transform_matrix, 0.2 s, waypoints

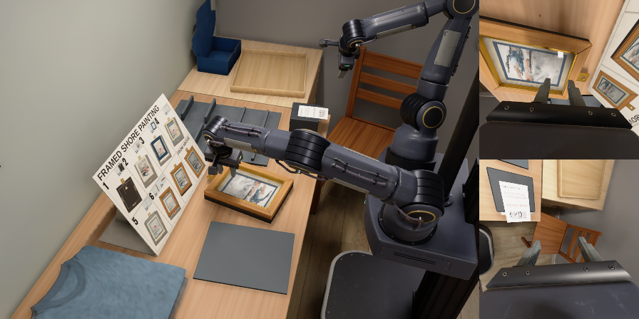R 355 -396 277, 15 -57 -81, 21 -78 58, 76. L 627 92 91, -1 -31 -95, 100 -5 0, 34. Base. Camera 257 1134 1080, 23 -73 -65, -95 -31 1
right matrix: 0.965 0.214 0.149 0.355 0.261 -0.782 -0.566 -0.396 -0.004 0.585 -0.811 0.277; gripper: 0.076
left matrix: 0.052 0.999 -0.013 0.627 0.950 -0.053 -0.306 0.092 -0.307 0.004 -0.952 0.091; gripper: 0.034
base: 0.000 0.000 0.000

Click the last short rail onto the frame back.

right matrix: 0.965 0.214 0.150 0.355 0.261 -0.782 -0.566 -0.395 -0.004 0.585 -0.811 0.277
left matrix: -0.064 0.998 0.027 0.585 0.947 0.069 -0.313 0.128 -0.314 0.006 -0.949 0.112
